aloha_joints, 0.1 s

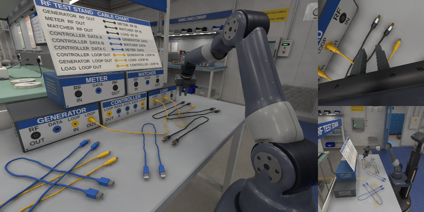R joints 32 38 63 -7 55 14, 578 -342 90, 30 -30 -91, -68 -73 1, 22. Torso joints 376. Base. Camera 86 426 319, 63 -71 -33, -74 -67 2
[0.550, 0.670, 1.091, -0.115, 0.955, 0.247, 0.20, 0.376, 0.000, 0.000, 0.000]

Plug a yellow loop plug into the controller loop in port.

[0.549, 0.683, 1.081, -0.266, 1.016, 0.634, 0.20, 0.376, 0.000, 0.000, 0.000]
